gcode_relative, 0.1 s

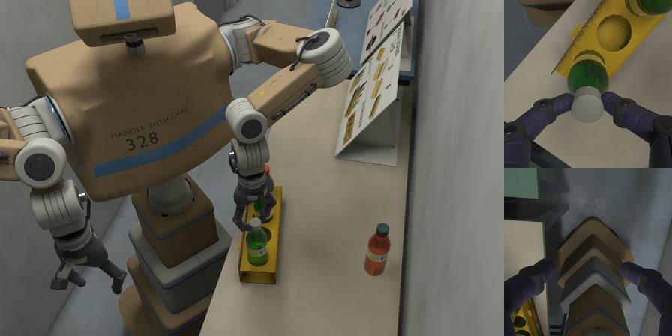R 329 -287 1095, 0 0 -100, -74 -67 0, 58, tips 0 -38 146, 0 37 147. L 307 86 977, 0 0 -100, 2 100 0, 21, tips 0 19 145, 0 -19 146. Base. Camera 933 -304 1916, -59 37 -72, 57 82 -5

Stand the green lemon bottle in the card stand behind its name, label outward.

T1 G91 G1 X0.0 Y0.0 Z0.0 A0.0 B0.0 C0.0 S57.8
T2 G91 G1 X0.3 Y0.1 Z-6.3 A0.0 B0.0 C0.0 S6.3
